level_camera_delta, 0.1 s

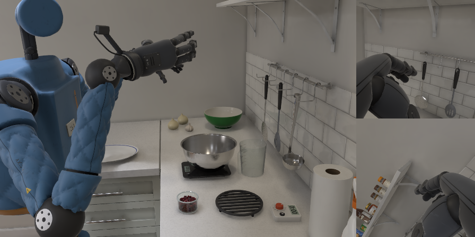R -29 55 850, 18 -16 97, 98 -6 -19, 96, tips 17 -13 122, 29 106 124, 6 107 125, -18 107 121. L -36 229 1416, 73 63 -27, -58 36 -73, 96, tips 17 13 122, 29 -106 123, 6 -107 125, -18 -107 121. Camera 702, -1 29 96, 100 5 0

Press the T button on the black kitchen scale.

R500500500500500500500 L507550481509501513500
